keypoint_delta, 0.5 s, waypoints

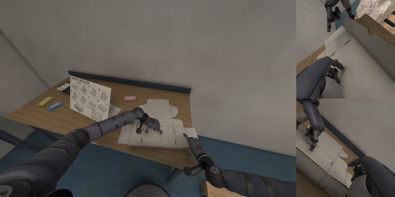R 238 626 251, -4 90 43, -9 -44 90, 72, tips 15 -13 123, 15 106 124, 6 44 74, -10 40 66, -21 39 59. L 41 666 351, 0 100 2, -100 -1 8, 60, tips 15 3 124, 15 -99 124, 6 -44 74, -9 -40 66, -21 -39 59. Base. Head 6 43. Camera 1481, 0 69 73, 100 0 0

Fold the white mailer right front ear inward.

R499504506501499499501500499t500501500i501500500m500500500r500500499l500500499 L499522500506497496470503499t500487501i503525502m500500499r500500500l500500500 B500500500
